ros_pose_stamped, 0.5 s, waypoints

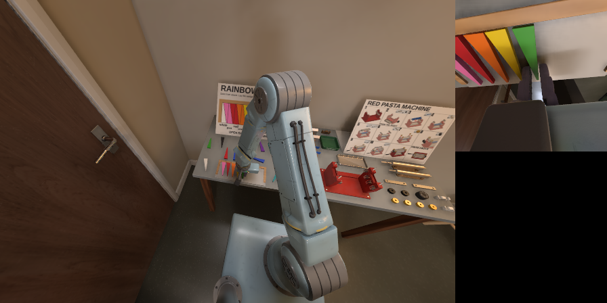R 396 211 22, 0 0 -100, 11 -99 0, 13. Camera 12 200 724, 58 13 -80, 22 -98 0
pose: {position: {x: 0.3964, y: 0.2110, z: 0.0215}, orientation: {x: 0.998, y: 0.056, z: 0.001, w: 0.000}}
gripper: {position: 0.0128}

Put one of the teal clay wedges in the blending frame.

pose: {position: {x: 0.4052, y: 0.2058, z: 0.0434}, orientation: {x: 0.998, y: 0.056, z: 0.001, w: 0.000}}
gripper: {position: 0.0178}
